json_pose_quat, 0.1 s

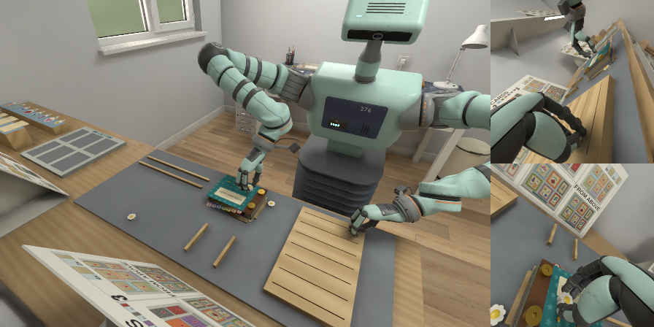R 495 -194 895, 1 1 -100, 92 -39 0, 14, tips 13 26 104, 20 51 105, 6 54 105. L 480 97 858, 24 -34 -91, -51 76 -41, 0, tips 12 -37 99, 20 -40 104, 3 -36 103. Base. Camera 957 35 1345, -72 -38 -58, -48 88 2
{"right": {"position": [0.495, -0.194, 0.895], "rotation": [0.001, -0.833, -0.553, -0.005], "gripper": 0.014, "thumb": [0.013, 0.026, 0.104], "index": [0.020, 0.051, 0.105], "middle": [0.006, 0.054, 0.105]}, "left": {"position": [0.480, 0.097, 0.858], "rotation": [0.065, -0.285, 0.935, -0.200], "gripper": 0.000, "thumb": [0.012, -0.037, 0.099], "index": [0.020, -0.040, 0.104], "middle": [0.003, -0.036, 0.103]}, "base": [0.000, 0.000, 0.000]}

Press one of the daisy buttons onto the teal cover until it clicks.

{"right": {"position": [0.483, -0.204, 0.888], "rotation": [0.002, -0.834, -0.552, 0.000], "gripper": 0.000, "thumb": [0.013, 0.035, 0.101], "index": [0.019, 0.047, 0.104], "middle": [0.005, 0.050, 0.104]}, "left": {"position": [0.481, 0.096, 0.854], "rotation": [0.063, -0.285, 0.936, -0.199], "thumb": [0.008, -0.034, 0.100], "index": [0.020, -0.038, 0.102], "middle": [0.001, -0.042, 0.107]}}
